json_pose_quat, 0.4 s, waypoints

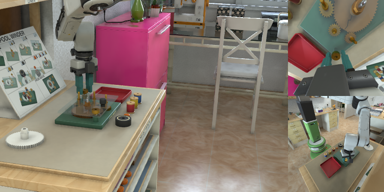R 804 -119 74, 0 0 -100, 54 84 0, 34. Base. Camera 281 1294 554, 19 -93 -32, -98 -21 3
{"arm": {"position": [0.804, -0.119, 0.074], "rotation": [0.000, 0.284, 0.959, 0.000], "gripper": 0.034}, "base": [0.000, 0.000, 0.000]}

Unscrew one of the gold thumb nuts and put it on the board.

{"arm": {"rotation": [0.000, 0.283, 0.959, 0.000], "gripper": 0.000}}
